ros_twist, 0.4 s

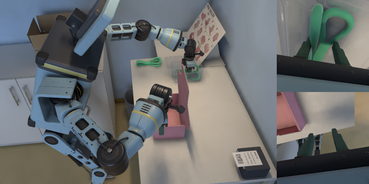R 446 -238 231, 1 0 -100, 8 -100 0, 44. L 636 385 27, 1 -1 -100, 12 -99 1, 50. Base. Camera 429 -1000 1172, -7 72 -69, 100 4 -5

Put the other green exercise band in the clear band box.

right_twist: {linear: {x: 0.000, y: 0.000, z: 0.000}, angular: {x: 0.00, y: 0.00, z: 0.00}}
right_gripper: {position: 0.044}
left_twist: {linear: {x: 0.000, y: 0.000, z: 0.006}, angular: {x: 0.00, y: 0.00, z: 0.00}}
left_gripper: {position: 0.050}
cmd_vel: {linear: {x: 0.000, y: 0.000}, angular: {z: 0.000}}
